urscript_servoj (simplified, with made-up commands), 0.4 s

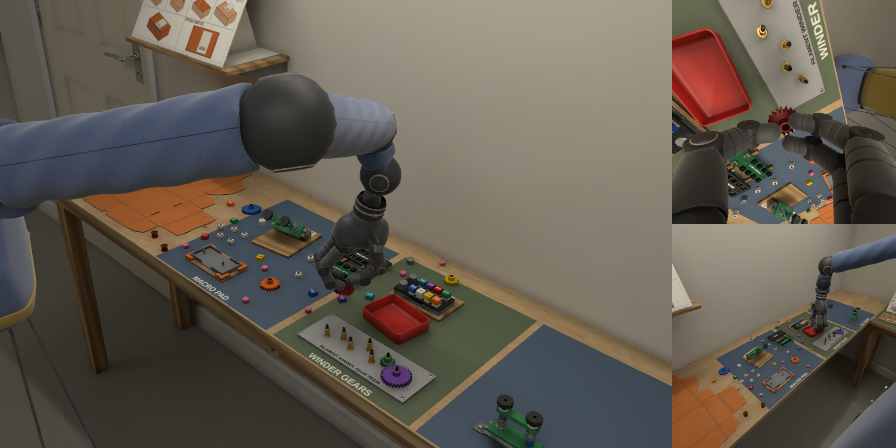R joints 112 40 -125 100 -65 27 -22, 742 -246 896, -19 16 -97, -97 15 21, 4, tips 0 -15 158, 15 14 160, -15 9 159. Torso joints 647. Base. Camera 224 -1321 1699, 37 79 -49, 91 -42 1
servoj([1.9512, 0.6937, -2.1759, 1.7476, -1.1323, 0.4683, -0.3817])
rq_move(248)
set_thumb([0.000, -0.015, 0.158])
set_index([0.015, 0.014, 0.160])
set_middle([-0.015, 0.009, 0.159])
set_torso([0.647])
set_base([0.000, 0.000, 0.0000])

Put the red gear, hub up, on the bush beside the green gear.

servoj([1.9445, 0.8030, -2.2260, 1.7046, -1.1960, 0.4508, -0.8511])
rq_move(252)
set_thumb([0.000, -0.014, 0.157])
set_index([0.015, 0.012, 0.159])
set_base([0.000, 0.000, -0.0002])
